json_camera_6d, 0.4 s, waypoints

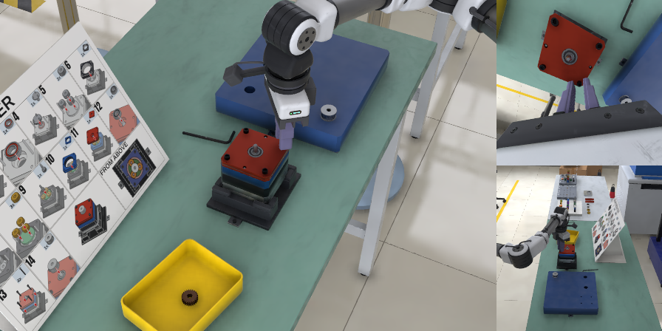R 60 -48 1276, -1 68 73, -21 -71 67, 17. Camera 1024, 1 -68 -73
{"arm": {"position": [0.060, -0.048, 1.276], "rotation": [-0.979, 0.145, -0.145, -0.205, -0.715, 0.669], "gripper": 0.017}}

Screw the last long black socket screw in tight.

{"arm": {"position": [0.060, -0.047, 1.277], "rotation": [-0.978, 0.147, -0.146, -0.207, -0.714, 0.669], "gripper": 0.000}}
